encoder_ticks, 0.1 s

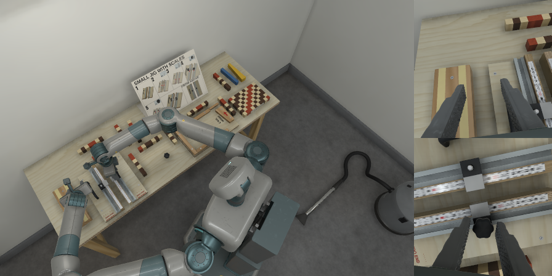R joints 89 -2 -91 65 -90 88 16, 666 104 74, 0 0 -100, 77 -64 0, 41. L joints 107 50 -117 104 -112 42 47, 755 270 132, 61 -22 -77, -33 -94 1, 56. Torso joints 695. Base. Camera 10 328 1472, 23 -42 -88, -85 -52 2
3065,2029,1007,2789,1021,3051,2234,41,3267,2619,712,3226,777,2521,2583,56,695,0,0,2048

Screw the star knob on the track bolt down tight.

3065,2028,1007,2786,1022,3050,1794,41,3267,2619,712,3226,777,2521,2583,56,695,0,0,2048
